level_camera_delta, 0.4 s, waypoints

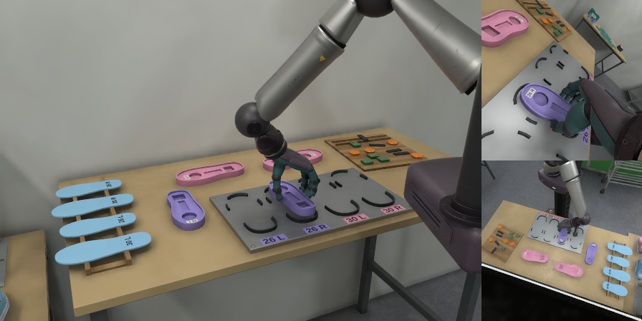R 120 509 979, 0 100 0, 92 0 40, 52, tips 15 14 124, 21 82 126, 4 81 125, -13 80 121, -27 80 110. Base. Camera 555, 0 40 92, 100 1 0

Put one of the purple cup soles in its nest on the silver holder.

R499501502500501500485t500510499i500495500m500498500r500498500l500501500
